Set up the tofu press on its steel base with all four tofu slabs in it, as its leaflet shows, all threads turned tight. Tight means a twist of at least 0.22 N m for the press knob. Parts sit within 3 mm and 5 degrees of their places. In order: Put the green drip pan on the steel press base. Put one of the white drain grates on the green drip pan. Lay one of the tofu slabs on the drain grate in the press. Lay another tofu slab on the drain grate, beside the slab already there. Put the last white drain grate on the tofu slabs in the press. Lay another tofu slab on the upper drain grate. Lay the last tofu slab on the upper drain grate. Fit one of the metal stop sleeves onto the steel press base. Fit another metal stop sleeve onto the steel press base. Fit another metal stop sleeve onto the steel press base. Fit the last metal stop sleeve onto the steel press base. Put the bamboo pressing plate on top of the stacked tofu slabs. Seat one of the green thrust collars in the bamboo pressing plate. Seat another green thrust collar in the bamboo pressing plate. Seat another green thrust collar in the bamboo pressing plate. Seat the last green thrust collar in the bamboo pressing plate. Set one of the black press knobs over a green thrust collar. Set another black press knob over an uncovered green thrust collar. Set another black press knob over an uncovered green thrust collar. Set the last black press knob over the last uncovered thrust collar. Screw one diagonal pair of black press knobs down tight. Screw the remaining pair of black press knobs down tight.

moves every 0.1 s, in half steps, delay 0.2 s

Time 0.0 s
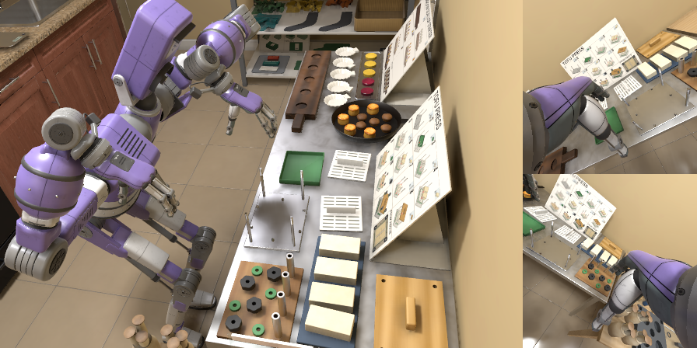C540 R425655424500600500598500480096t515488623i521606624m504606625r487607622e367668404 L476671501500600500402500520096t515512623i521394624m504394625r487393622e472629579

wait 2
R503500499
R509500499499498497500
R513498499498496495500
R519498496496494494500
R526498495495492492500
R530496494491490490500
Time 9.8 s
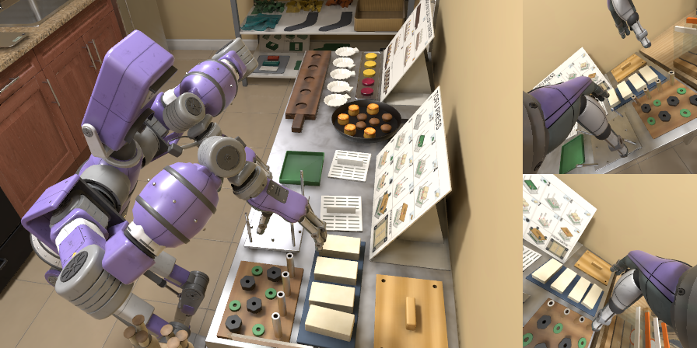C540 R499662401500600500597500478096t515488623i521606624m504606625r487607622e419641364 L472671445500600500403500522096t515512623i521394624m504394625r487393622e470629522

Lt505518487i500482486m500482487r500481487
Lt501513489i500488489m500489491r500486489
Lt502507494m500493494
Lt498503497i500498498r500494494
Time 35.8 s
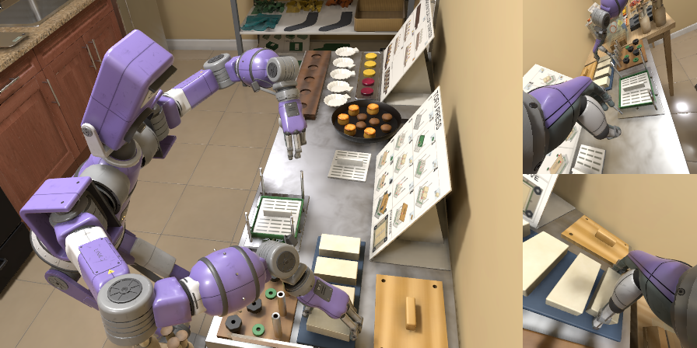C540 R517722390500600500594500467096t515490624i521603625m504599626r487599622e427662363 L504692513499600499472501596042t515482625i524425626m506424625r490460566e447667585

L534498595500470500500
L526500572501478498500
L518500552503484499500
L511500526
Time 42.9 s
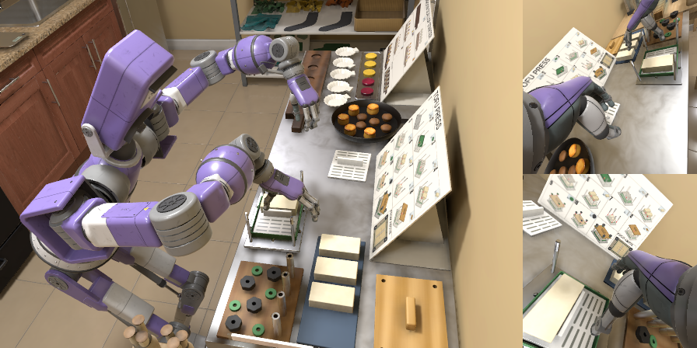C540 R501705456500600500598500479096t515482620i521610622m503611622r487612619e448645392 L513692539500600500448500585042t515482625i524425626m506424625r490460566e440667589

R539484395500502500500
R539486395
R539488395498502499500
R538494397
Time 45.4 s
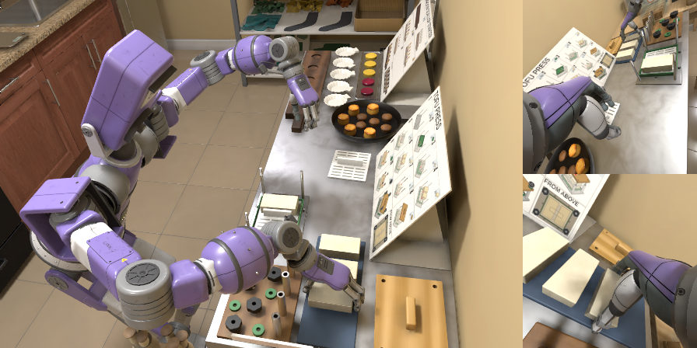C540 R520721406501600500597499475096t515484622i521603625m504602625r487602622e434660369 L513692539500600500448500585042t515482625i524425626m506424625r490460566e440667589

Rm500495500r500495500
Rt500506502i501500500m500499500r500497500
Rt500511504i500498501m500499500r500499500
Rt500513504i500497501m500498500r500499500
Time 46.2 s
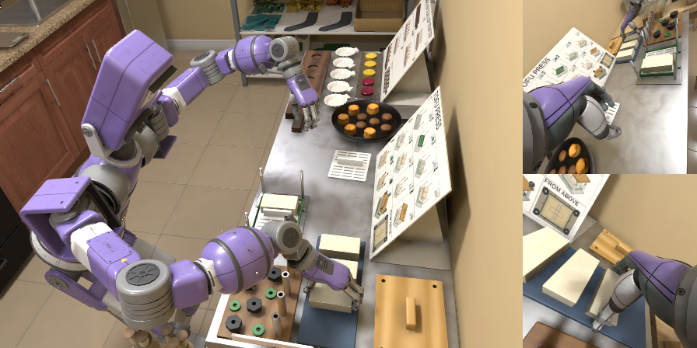C540 R520721406501600500597499475096t515488623i521601626m504599625r487599621e434660369 L513692539500600500448500585042t515482625i524425626m506424625r490460566e440667589

hold
R500478500
R498450499t499511502i500494501m500492500
R497420507
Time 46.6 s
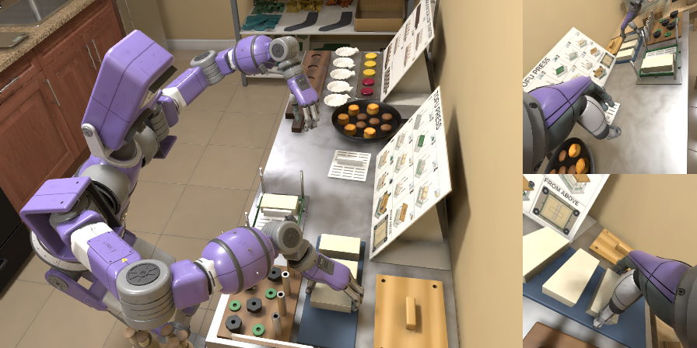C540 R520720406500600500597500475091t515492624i521599626m504598625r487597622e434659369 L513692539500600500448500585042t515482625i524425626m506424625r490460566e440667589

R491404518t499510502m500492500r500497500e492452505
R478408545500498500500e497444514
R464426570r500497500e502454518
R455442588r500496500e507460522
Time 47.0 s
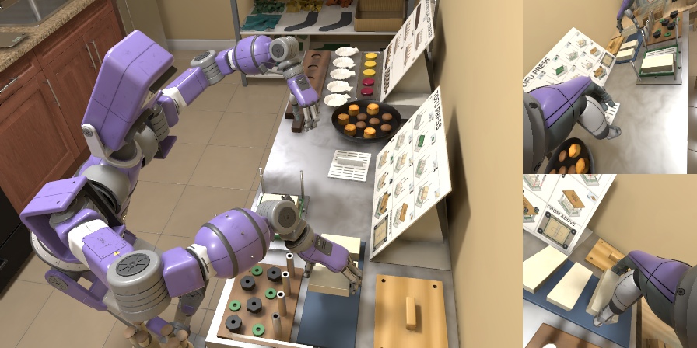C540 R518703410501600500597499475087t515493624i520596626m504595625r487596622e433650370 L513692539500600500448500585042t515482625i524425626m506424625r490460566e440667589

R451454593499498502500
R451460593
R450466594500498500500
R449476598500496500500i500497500m500494500r501496500
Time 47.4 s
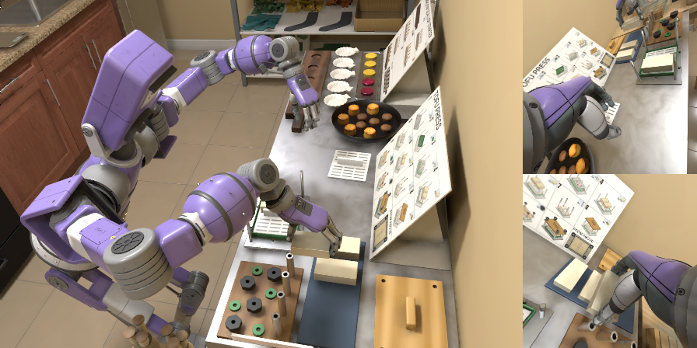C540 R508693429501600500597499477085t515494625i520595626m504594625r487594622e435643376 L513692539500600500448500585042t515482625i524425626m506424625r490460566e440667589

R448490602
R447498604e528470560
R449504598499498502500
R452524591t499509501r500496501
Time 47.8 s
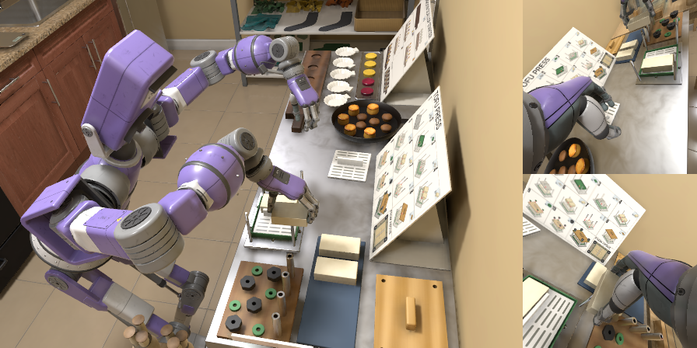C540 R497690449501600500598499478083t515495625i520593626m504593625r488593621e440637386 L513692539500600500448499585042t515482625i524425626m506424625r490460566e440667589

R461548573502498501500i501498500m500495500
R476572544m500494500
R493582517i500497500r500497500
R499576502t498509501i500497500m500494500r500498500
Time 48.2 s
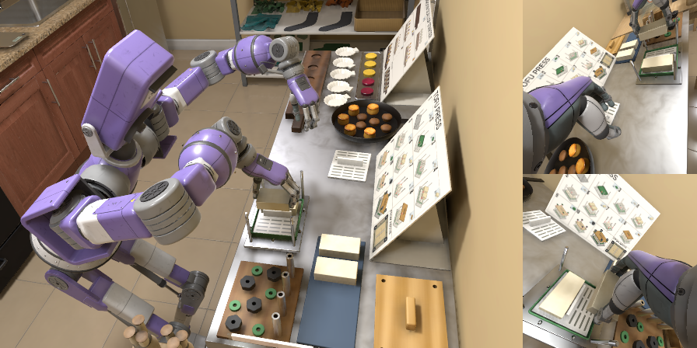C540 R489699465501600500598499479082t515496625i521593626m504592625r487592622e447637397 L513692539500600500448500585042t515482625i524425626m506424625r490460566e440667589

R500556500
R500530500
R500510500
hold
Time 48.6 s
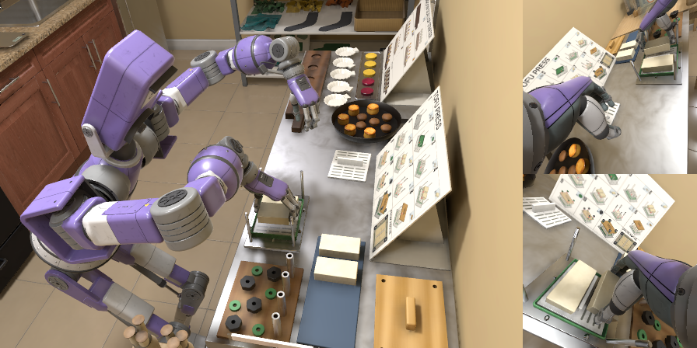C540 R489711465500600500598500479080t514496625i521592626m504592625r487592622e450644398 L513692539500600500448500585042t515482625i524425626m506424625r490460566e440667589

hold
Rt500509501i500497500m501494500r500497500
hold
hold
hold
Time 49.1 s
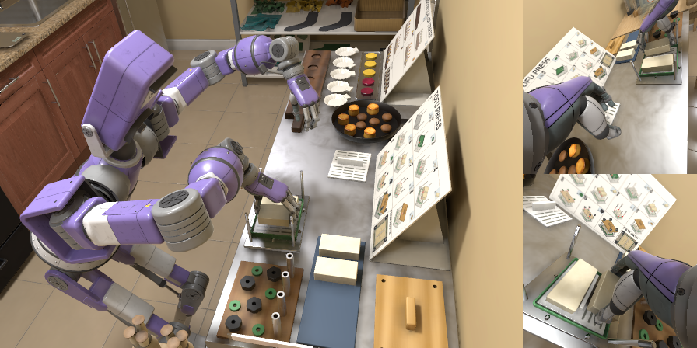C540 R489711465500600500598500479079t515497625i521591626m504591626r487592622e450644398 L513692539500600500448500585042t515482625i524425626m506424625r490460566e440667589

R498508499
R499518497499498502500
R499530497e505510504
R501534498
R499524502
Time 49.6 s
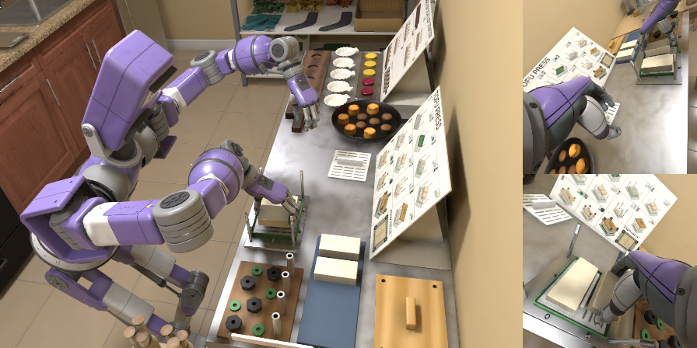C540 R489714465500600500598500480079t515497625i521591626m504591626r487591622e451645398 L513692539500600500448500585042t515482625i524425626m506424625r490460566e440667589

hold
R500500500
hold
hold
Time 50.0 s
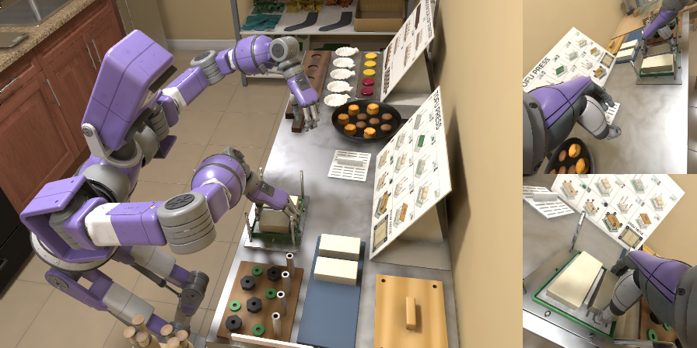C540 R489718465500600500598500480079t515497625i521591626m504591626r487591622e451647398 L513692539500600500448500585042t515482625i524425626m506424625r490460566e440667589

Rt500505501i500499500m500497500r500499500
Rt500501500i500501500m500500501r500500501
Rt500499500m500501500r500501500
Rt500498500i500502500m500502500r500502500
Rt500498500i500502500m500502499r500502500
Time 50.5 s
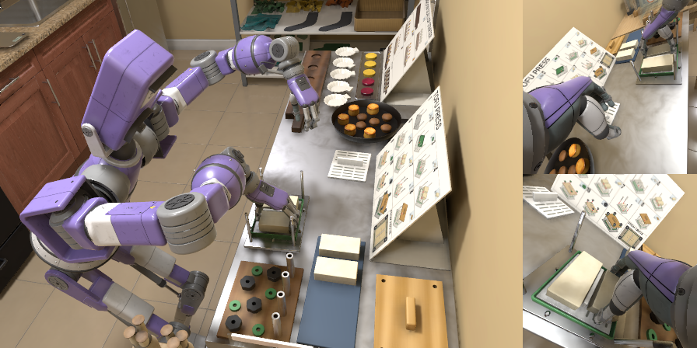C540 R489718465500600500598500480081t515496624i521592626m504592626r487592622e451647398 L513692539500600500448500585042t515482625i524425626m506424625r490460566e440667589

Rt500498500i500503500m500503500r500503500
Rt500493498i500507500m500512500r500511500
R500502500t500486494i500515496m500516498r500517497
Ri500514495m500514496r500515496
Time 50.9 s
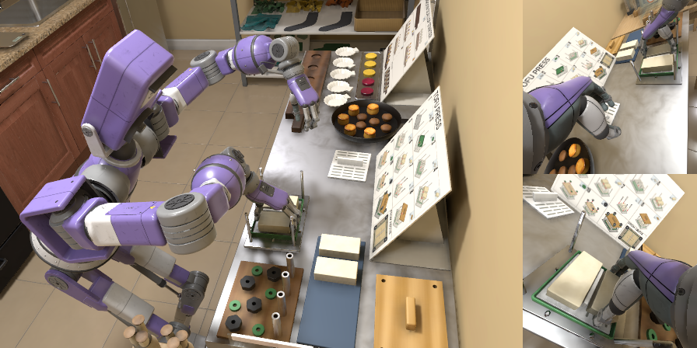C540 R489718465500600500598500480088t515492624i521595626m504595626r487595622e451647398 L513692539500600500448500585042t515482625i524425626m506424625r490460566e440667589

Rt500494497
Rt500501500
hold
hold
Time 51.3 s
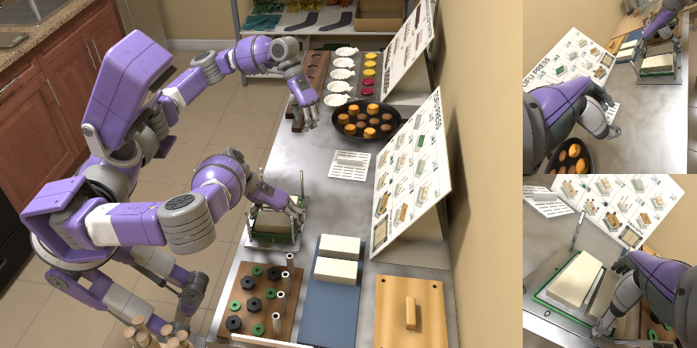C540 R489718465500600500598500480096t515481619i521611621m504611622r487612619e451647398 L513692539500600500448500585042t515482625i524425626m506424625r490460566e440667589

hold
R505500498
R510500497
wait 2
R497500501
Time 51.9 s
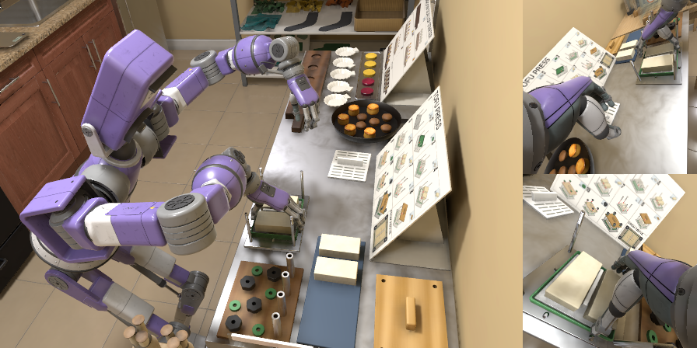C540 R490718464500600500598500480096t515482620i521611621m504612622r487613619e451647398 L513692539500600500448500585042t515482625i524425626m506424625r490460566e440667589

R496500500
hold
hold
hold
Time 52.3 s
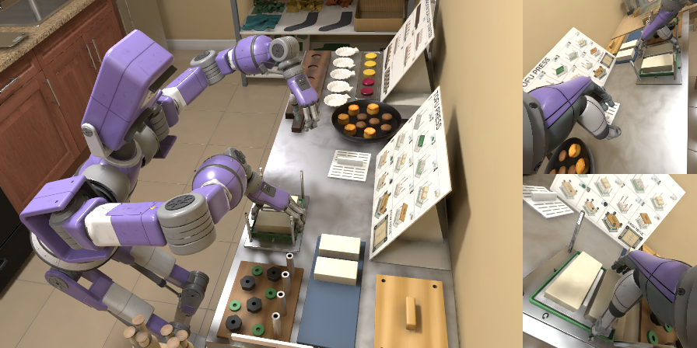C540 R490718465500600500598500480096t515482620i521611621m504612622r487613619e451647398 L513692539500600500448500585042t515482625i524425626m506424625r490460566e440667589

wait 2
R500476500 L516512493501510496500t500492500i500507500m500505500
R504450495 L533522487504522491500
R519432479500502500500 L543530482505532487500i500507500m500505500
R534428462 L548532482506534485500t500498499i500503499m500501499
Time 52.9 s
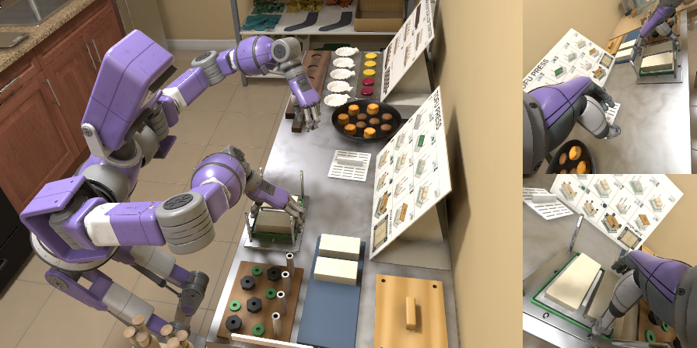C540 R490713464500600500598500480096t515482620i521611621m504612622r487613619e450645397 L516694538503600501454500589032t515476625i524430626m506428625r490460566e443667588

R547434445500502500500 L548534480506534485500m500504500
R557444436 L548534480506536485500
R562450430500502500500 L548536482503536486500
R562456428 L550536483501536486500e540508464
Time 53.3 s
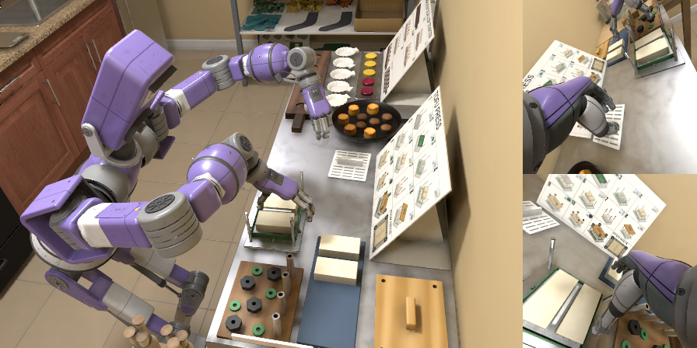C540 R499700454500600500598500479096t515482620i521611621m504612622r487613619e445640390 L527701534513599503478500598026t515474624i524433625m506432625r490460566e452669582

R562476428500502500500 L548534482502534484500e540508462
R562502428499504497500 L548532482500536483500e545508457
R558536434e500530483 L547536484499536485500
R551560440e504536484 L549534485499534485500
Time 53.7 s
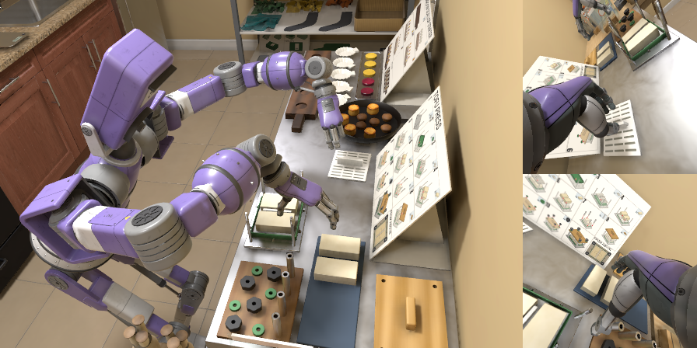C540 R512694439500600500597500477096t515482620i521611621m504612622r487613619e442642384 L537708530524597499504500600026t515474624i524433625m506433625r490460566e461671573

R544570448500502500500e507540488 L542528486499530487500
R537568454e506540490 L532524489498524489500
R532556463e507534494 L519514495498514493500
R523538475e505522498 L507504498
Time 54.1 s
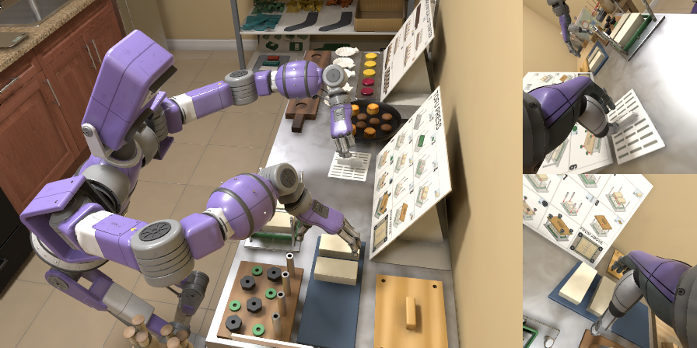C540 R522708428499600500597501476096t515482620i521611621m504612622r487613619e443650382 L546714527532594491526500597026t515474624i524433625m506433625r490460566e469674563

R511520487
hold
hold
hold
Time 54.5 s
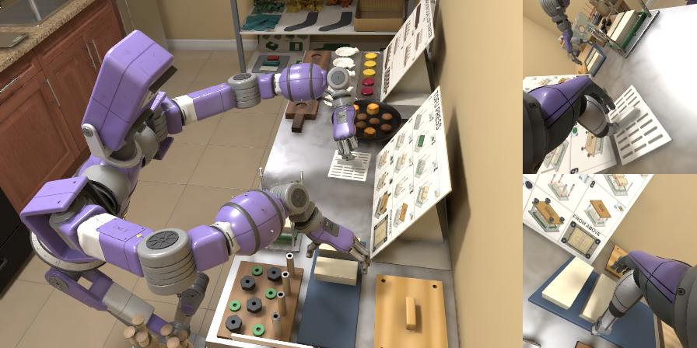C540 R525713424500600500597500476096t515482620i521611621m504612622r487613619e444653381 L547715526533594490528500596026t515474624i524433625m506433625r490460566e470674561

hold
L500516500
L499532502
L499540502
L499538502t500499500i500502500m500503500
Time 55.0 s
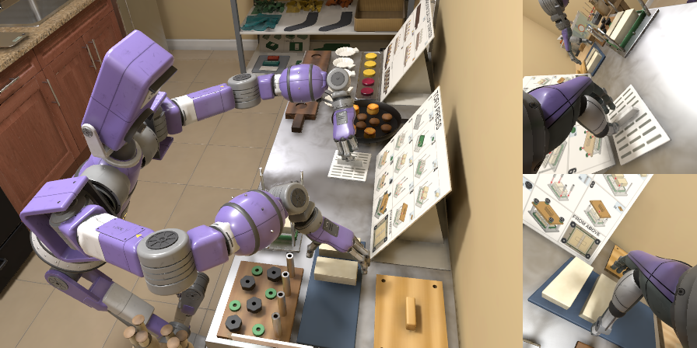C540 R525713424500600500597500476096t515482620i521611621m504612622r487613619e444653381 L547718526533594490528500596026t515474624i524433625m506433625r490460566e470675561

L500526500t500497500i500504500m500505500
L501512498m500505500
Lt500496500i500504500m500505500
Li500504501m500505500
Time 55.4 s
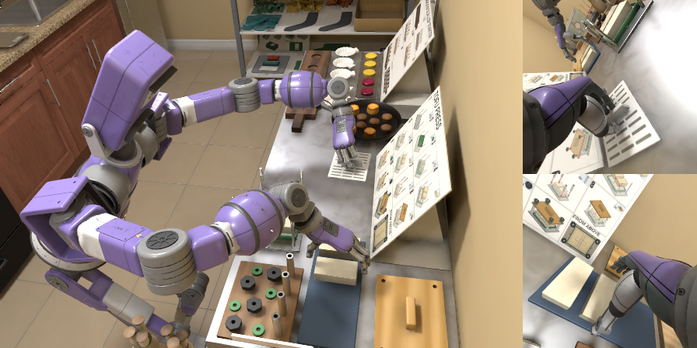C540 R525713424500600500597500476096t515482620i521611621m504612622r487613619e444653381 L547723526533594490528500596020t515472624i524436625m506437625r490460566e470678561

Lt500497501i500504501m500505500
L501504503t500497501i500506500m500505500
L501506503502500501500t500496500i500508499m500505500
Lt500494500i500508499m501505500
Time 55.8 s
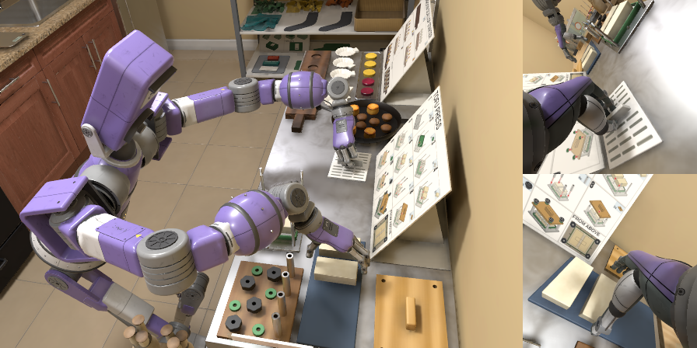C540 R524713424500600500597500476096t515482620i521611621m504612622r487613619e444653381 L547723526533594490528500596012t515469625i524440626m506443626r490460566e470678561

Lt500494500i500507500m500505500
Lt500496499i500501500m500502499
Lt501490496i499503498m499505496r500500499
Lt502483493i498505496m499508494r500500497
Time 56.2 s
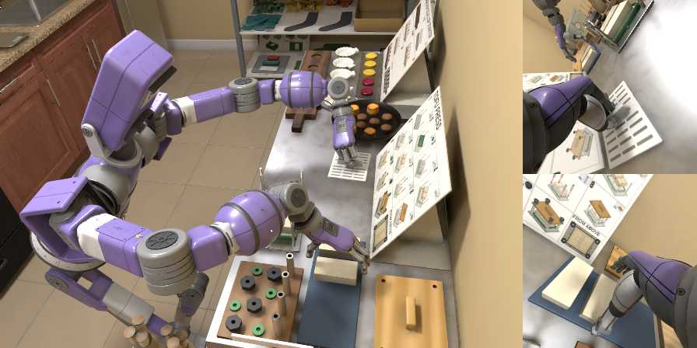C540 R524713424500600500597500476096t515482620i521611621m504612622r487613619e444653381 L547723526533594490528500596004t515466625i524447627m506446627r490460566e470678561

Lt502482493i498506496m499509495
Lt502482494i498508497m500510496r500500497
L499498502r500500497
L498476499
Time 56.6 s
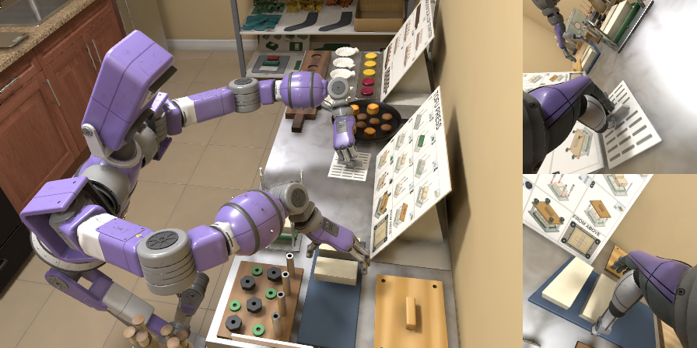C540 R525713424500600500597500476096t515482620i521611621m504612622r487613619e444653381 L547723526533594491528500596003t515465624i523447625m506446625r490460562e470678561

L494450493t502485495i499506497m499508496r500500497
L478426479t501486495i499506497m498507496
L462416466500498500500r500499497
L452416453t500485495m499508496e473468537
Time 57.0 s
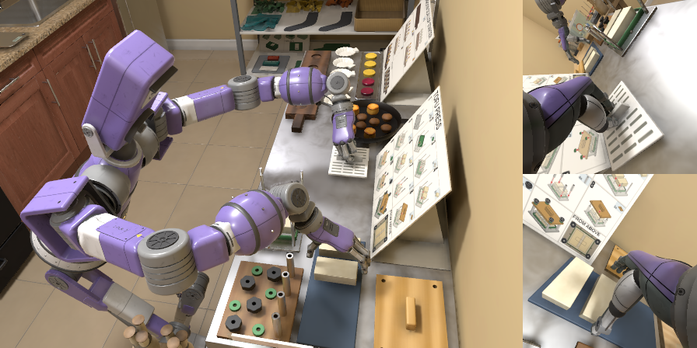C540 R525713424500600500597500476096t515482620i521611621m504612622r487613619e444653381 L545714525533594491528500596003t516465624i524446625m507447626r490460559e468675564

L444422446500498500500t500483494i498508497
L439424442500498500500m499509495r500499499
L439428442499496502500
L436438439r500499499
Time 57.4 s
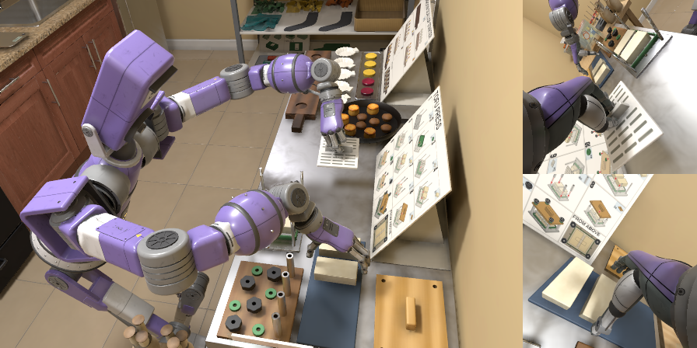C540 R525713424500600500597500476096t515482620i521611621m504612622r487613619e444653381 L534698514533594492526499597003t516465624i523446625m507447626r490458557e464669570

L430452432497498501500
L424476430498496499500e489486513
L421490427500496500500
L418500423499496502500
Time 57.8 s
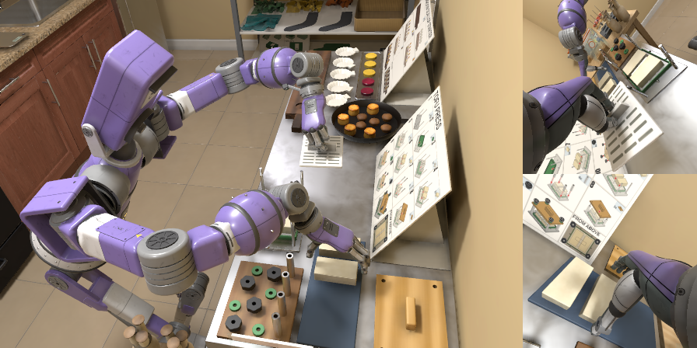C540 R525713424500600500597500476096t515482620i521611621m504612622r487613619e444653381 L520688500534594493523499597003t515465624i523446625m505447625r490457556e461665573

L419500421
L418502423497498501500
L420502424500496500500e515484484
L425514428500496500500
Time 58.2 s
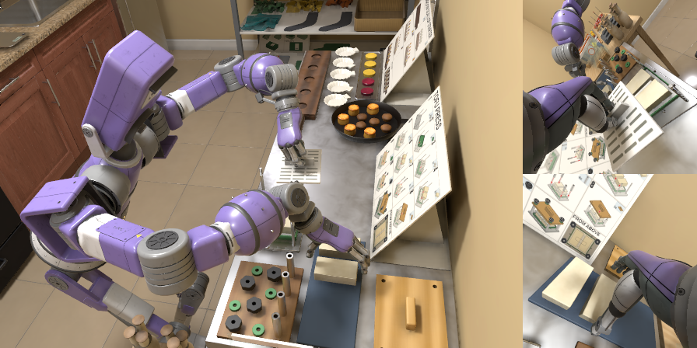C540 R525713424500600500597500476096t515482620i521611621m504612622r487613619e444653381 L503688485534594494521499598003t515465624i523446625m505447625r490457556e462664572

L434532438
L458560460499498502500
L482578485
L494574498
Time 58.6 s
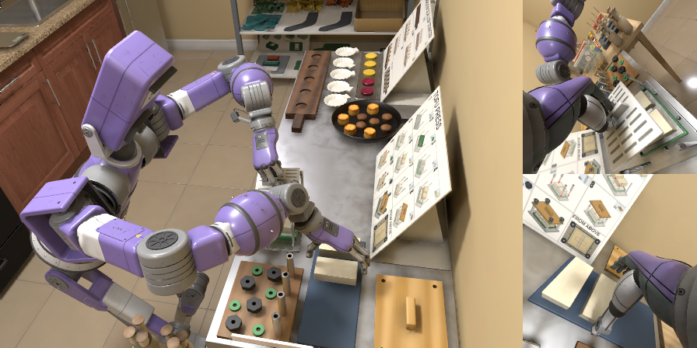C540 R525713424500600500597500476096t515482620i521611621m504612622r487613619e444653381 L490695472534594495518499598003t515465624i523446625m505447625r490457556e465664568

L497558501
L500532500
hold
hold
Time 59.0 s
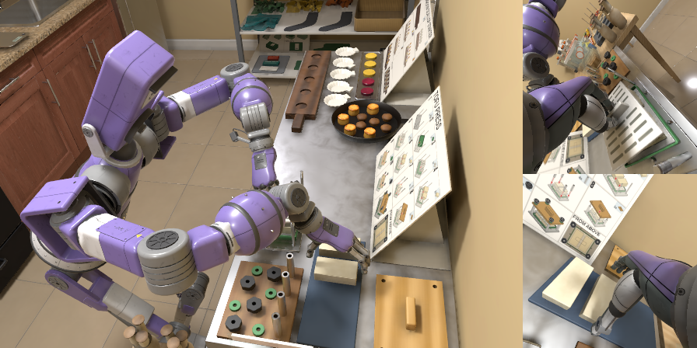C540 R525713424500600500597500476096t515482620i521611621m504612622r487613619e444653381 L489707472533594495518499598003t515465624i523446625m505447625r490457556e465670569

hold
hold
Lt499483494m500509496
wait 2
L501500503498506499500
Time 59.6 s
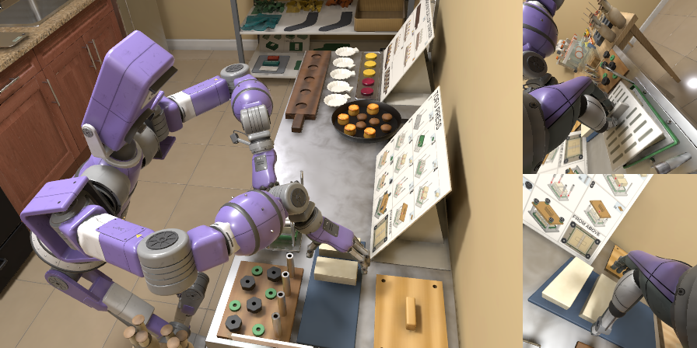C540 R525713424500600500597500476096t515482620i521611621m504612622r487613619e444653381 L489707472533594495518499598003t515464624i523446625m506447626r490457556e465670569

L501502503496512499500
L501504503496516499500
L501506503497514497500e495502507
L502512501499508497500
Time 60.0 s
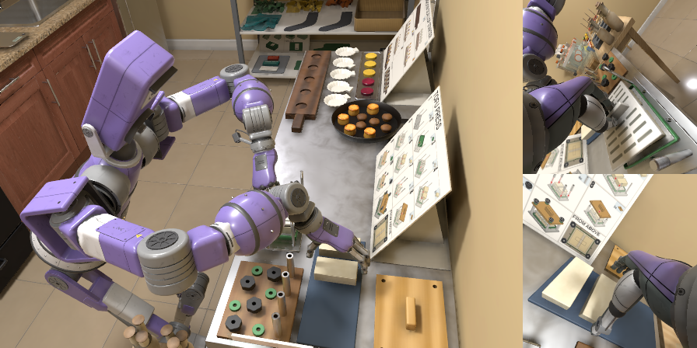C540 R525713424500600500597500476096t515482620i521611621m504612622r487613619e444653381 L489708472534594491525501597003t515464624i523446625m506447626r490457556e464671570

L500516500
L500512500
hold
hold
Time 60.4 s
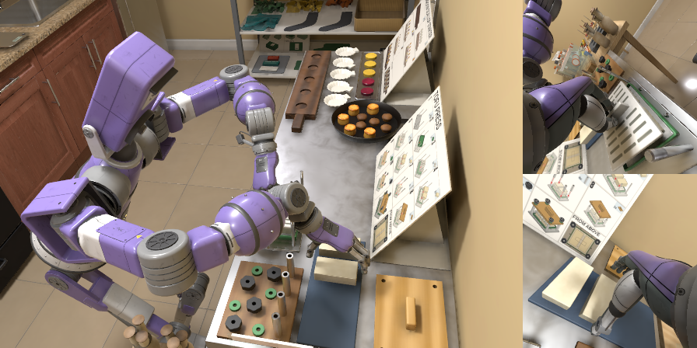C540 R525713424500600500597500476096t515482620i521611621m504612622r487613619e443653381 L489710472534593489528501596003t515465624i523446625m506447626r490457556e463672571

R500518500 L500500500500502500500t499487496i499506498m499507496
R503534499 Lt500496499i500502499m500502499
R503544499 Lt500501500i500499500m500499500
R502538501t500502501i500498501m500498501r500497502 Lt500501500i500498500
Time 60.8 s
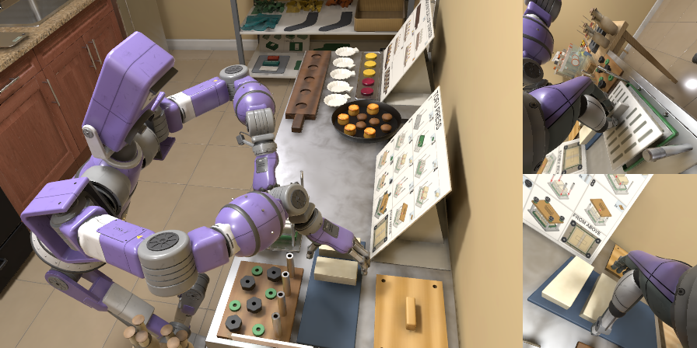C540 R525716424500600500597500476096t515482620i521611621m504612622r487613619e444655381 L489710472534593488529501596003t515465624i523446625m506447626r490457556e463672571

R500526500t500504503i500496503m500496503r500495503 L500500500500498500500t500501500i500498500m500498500
R500512500r500494503 Lt500502500i500497500m500498500
Rt500505502i500494502m500496502r500494501 Lt500505500i500493500m500493500r500501502
Rt500502501i500493503m500495501r500494500 L499496502t500502500i500497500m500495500r500501504
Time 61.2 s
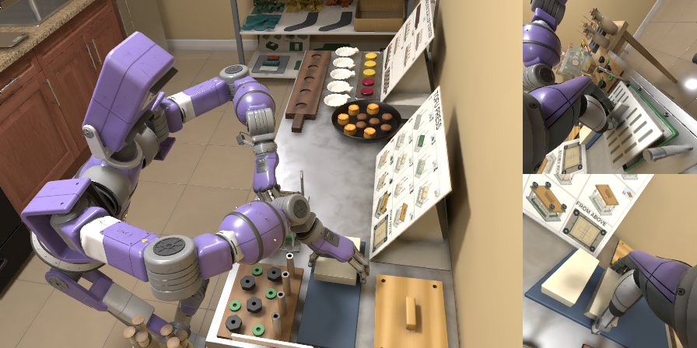C540 R525722424500600500597500476096t515484622i521609623m504608624r487608621e445658381 L489710472534593489528501596008t515467625i523443625m506445626r490457556e463672571

Ri500499500m500495500r500495500 L502474507499498502500t500506500i500493500m500491500r500501505
Rm500495500r500495500 L507450516501494503500t500510500i500490500m500488500r500501506
Rm500495500r500495500 L518440543502484507500t500514500i500486500m500486500r500501505
Ri500502499m500494500r500495500 L528446571502474511500t500509500r500501504e465472536
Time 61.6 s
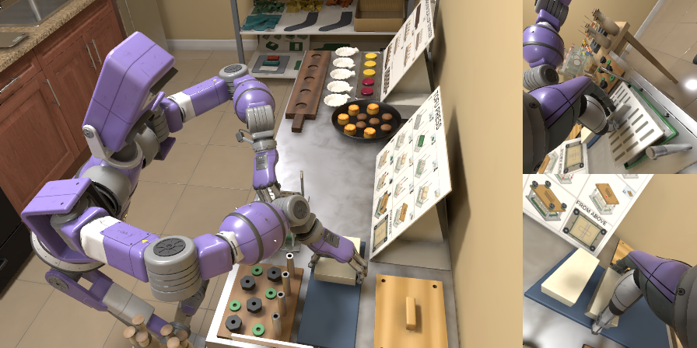C540 R525722424500600500597500476096t515485622i521605624m504603625r487601622e445658381 L490705474534594489526501596024t515474625i523435625m506434626r490459561e463670571

Ri500502499m500494500r500501500 L535456591502466516500t500503500
Rt500505502i500501500m500499500r500500501 L535466597502464516500i500498500
R500502500t500510503i500498501r500499500 L538476601502464516500r500500501
Rt500514504i500494502m500498501 L539480599501464515500
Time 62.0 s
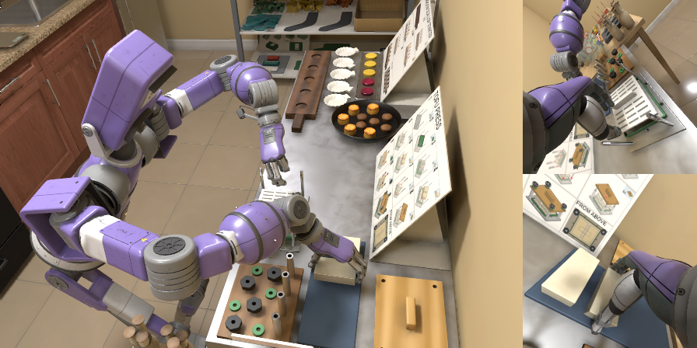C540 R525722424500600500597500476096t515485622i521608623m504599625r487600622e445657381 L496696491526597497505502600042t515482625i523425625m506425626r490460565e454666580

Rt500513504m500496501 L539488599500464517500
Rm500494501r500496501 L541494600498464516500
Rm500494500 L539496599499464514500
L539498599499464514500
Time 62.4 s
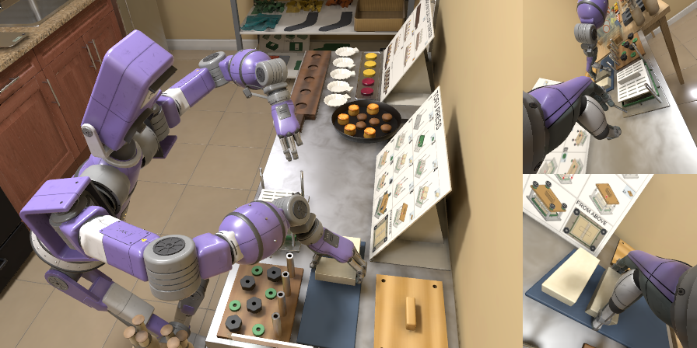C540 R525722424500600500597500476096t515489623i521603625m504600626r487600621e445657381 L503693512515599501479502598042t515482625i523424625m506425626r490460566e446666586

Rt499509502 L536498595497466514500
Rt499508502r501497500 L535498591495466513500
L527498573496472511500
Rt499511502i500494502m500491500 L520498548497482507500
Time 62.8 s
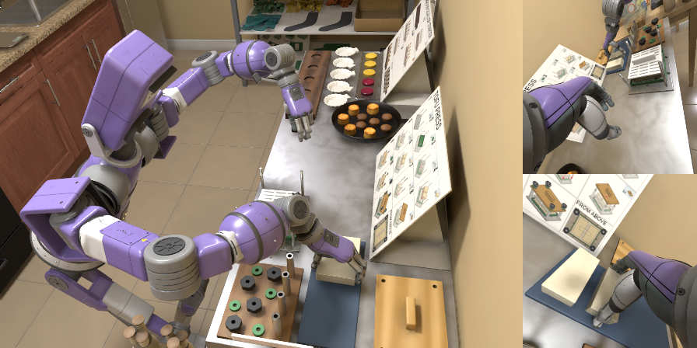C540 R525722424500600500597500476094t515492624i521603625m504598625r487598622e445657381 L511692532504600501455501589042t515482625i523424625m506425626r490460566e440667589

Rr500497500 L511498528
Rr500496501 L505500510500496500500
hold
Rr500497500
